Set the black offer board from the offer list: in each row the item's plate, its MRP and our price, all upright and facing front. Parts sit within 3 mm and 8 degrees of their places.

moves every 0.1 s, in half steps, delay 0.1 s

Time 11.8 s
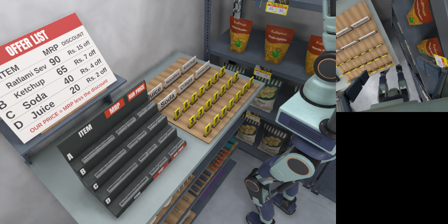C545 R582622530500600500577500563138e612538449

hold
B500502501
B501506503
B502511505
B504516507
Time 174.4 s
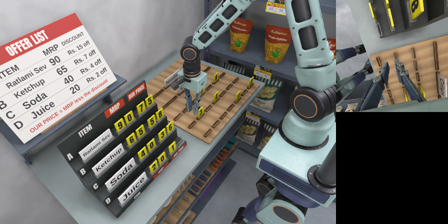C545 R512676436500600499423500564020e572544417

R543506601
R543508601
R543508601
R542508600
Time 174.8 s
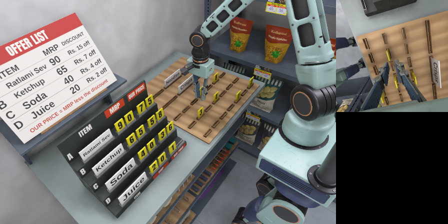C545 R524678461500600499423501564020e579549429

R544510603
R541512602
R541512602
R543512601
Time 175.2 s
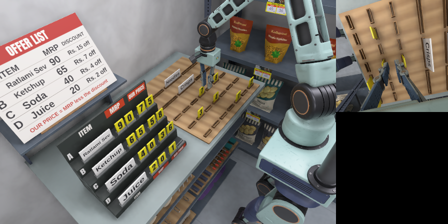C545 R533680484500600499423501564020e584556440

R543512601
R540514596
R539516588
R534518572
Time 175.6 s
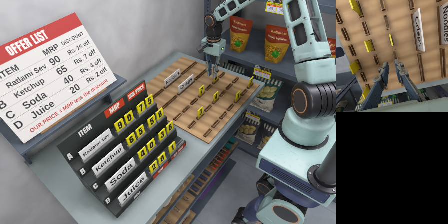C545 R543683505501600499423501564020e588565450

R525518553
R514512529
hold
hold
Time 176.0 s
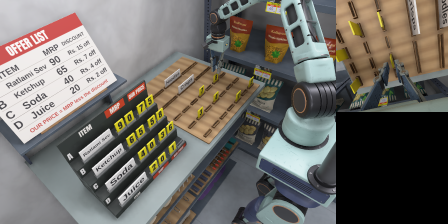C545 R547686515500600499423501564020e589570454

hold
hold
hold
R499524498500502500500
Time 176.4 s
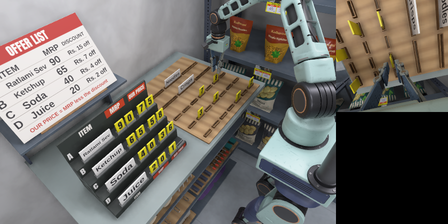C545 R547686515501600500423501564020e589569453

R499548498
R500550500
R500534500500500500480
R502518499
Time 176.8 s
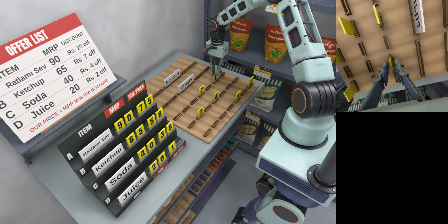C545 R547695514501600499424501565020e587574456

hold
hold
R500500500
hold
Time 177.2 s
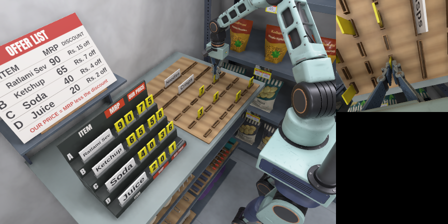C545 R547696514501600499424501565004e587574457

hold
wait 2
R500460500
R498420496
R492414479
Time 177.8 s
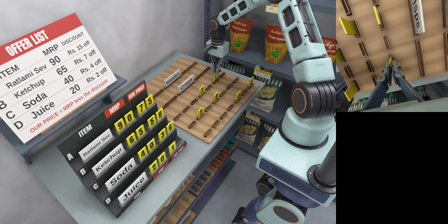C545 R547688514500600500424500565004e588570453

R482432457
R470452437
R461462417
R459474407
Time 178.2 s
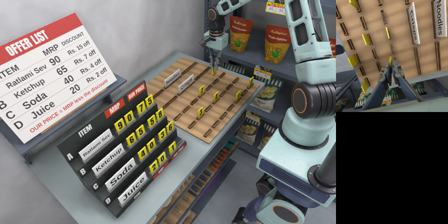C545 R542676504500600500424500565004e588561446

R455484400
R455492400
R455494400
R455496400
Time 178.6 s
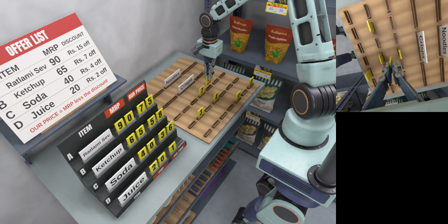C545 R531673479501600500424500565004e583550432

R454500398
R453502400
R454502402e479488470
R455504400e478490473
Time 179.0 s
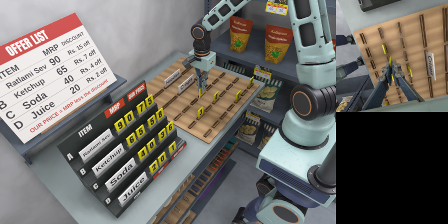C545 R522673460501600500424500565004e579546425

R455506400e474492472
R453508400
R453510400
R451514399
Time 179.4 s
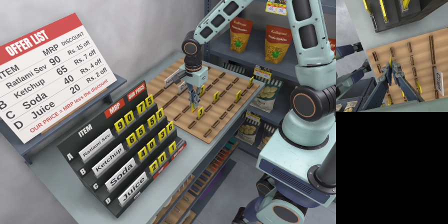C545 R512674437501600500424501565004e573544419

R452516403
R452518407
R451518415
R457520432
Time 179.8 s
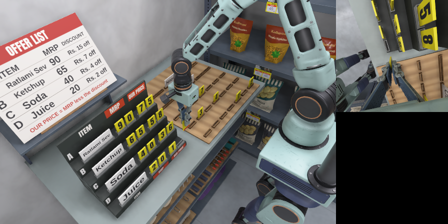C545 R501678416501600500424501565004e564546414

R466518452
R483510477
R495504494
hold
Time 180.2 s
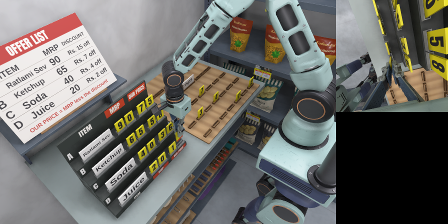C545 R495681408501600500424501565004e556548411

hold
R502520499499500498500
R502540499
R500542500
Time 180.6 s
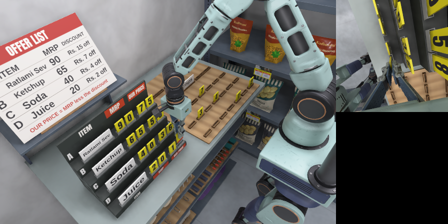C545 R495686408502600499424502565004e553551413

R500532500
R502518499
R500510500500500500514
R500504500
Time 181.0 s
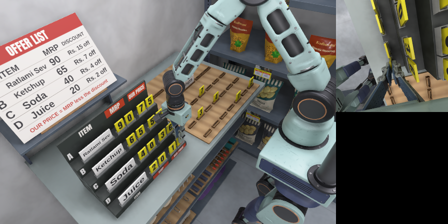C545 R495691408501600500424501565004e550553414

R500502500
hold
hold
hold
R500476500
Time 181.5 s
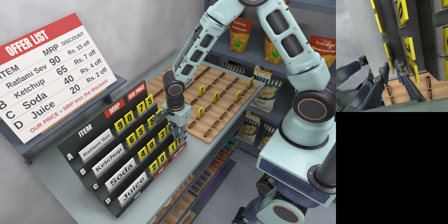C545 R495691408501600499424501565020e550553414

R504452503
R521442517
R538444535
R553448557
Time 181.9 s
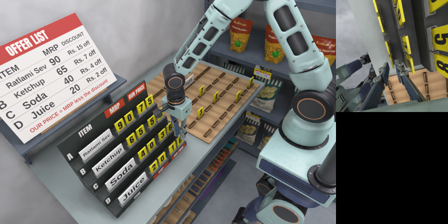C545 R498681410501600500424501565020e560546412

R562456571500500500540
R561462579
R559468578501500497500
R548476566
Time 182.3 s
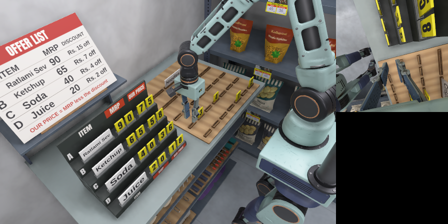C545 R511671426501600499424501565038e575541411

R535484547
R519492526
hold
hold
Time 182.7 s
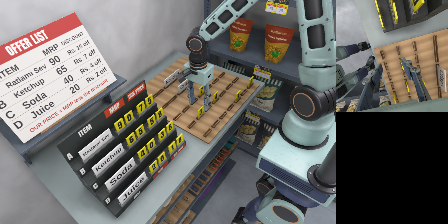C545 R518668434501600499424501565060e578540411

hold
hold
hold
hold
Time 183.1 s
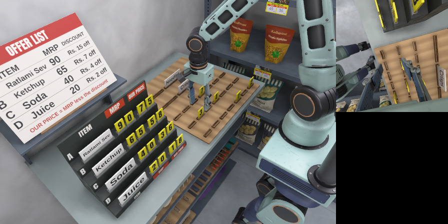C545 R518668434502600500424501565060e578540411

hold
hold
hold
hold
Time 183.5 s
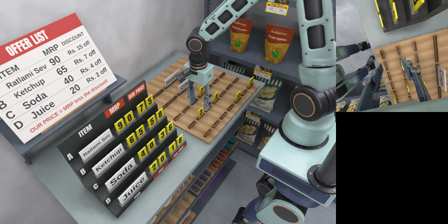C545 R518668434502600500424501565060e578540411

hold
hold
hold
hold
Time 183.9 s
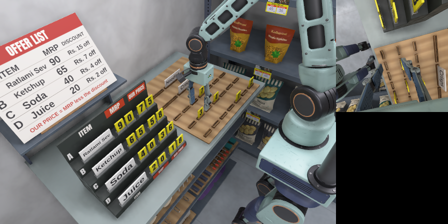C545 R518668434502600500424501565060e578540411

done
